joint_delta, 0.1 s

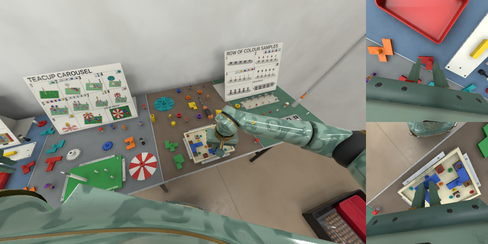R joints 72 28 -92 107 -146 102 45, 394 -90 69, 0 -1 -100, -7 100 -1, 11. L joints 90 100 -128 58 135 -64 -78, 152 760 57, -2 0 -100, 69 72 -1, 28. Torso joints 356. Base. Camera 132 14 584, 59 11 -80, 19 -98 0

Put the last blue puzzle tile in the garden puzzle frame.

R494499498496496494501489 B500500500
